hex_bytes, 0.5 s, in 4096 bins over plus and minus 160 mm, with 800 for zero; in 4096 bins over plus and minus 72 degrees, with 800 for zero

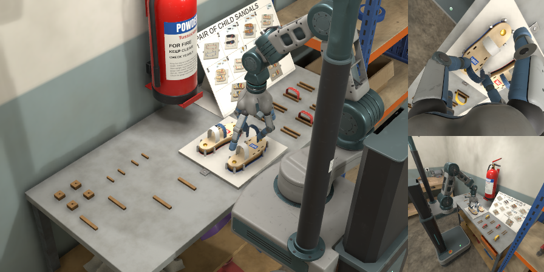R 154 1160 1440, 0 100 1, -74 0 67, 36, tips 0 -27 155, 97 0 156, 0 28 157, -98 0 156. Base. Camera 1263, 0 63 77, 100 0 0

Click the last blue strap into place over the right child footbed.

8B87D6916800800800DE8800800800800800800800800800800800800800800800
